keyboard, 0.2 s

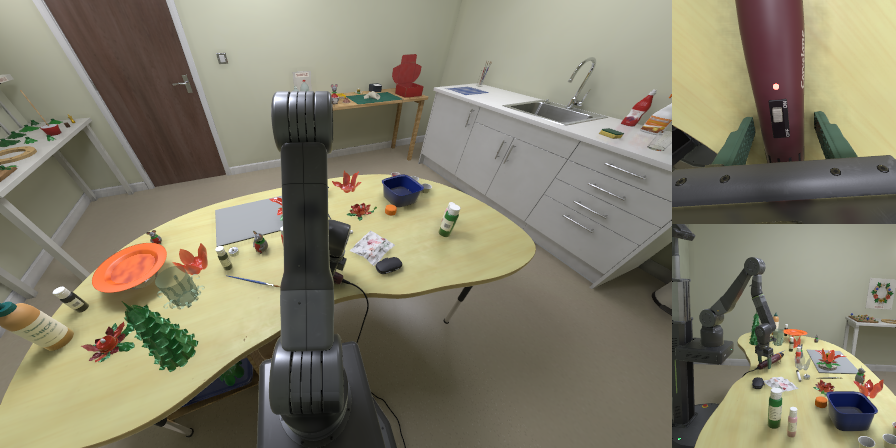R -24 718 526, -13 99 5, 35 0 94, 64. Base. Camera 738, 0 66 75, 100 0 0

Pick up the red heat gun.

> f1
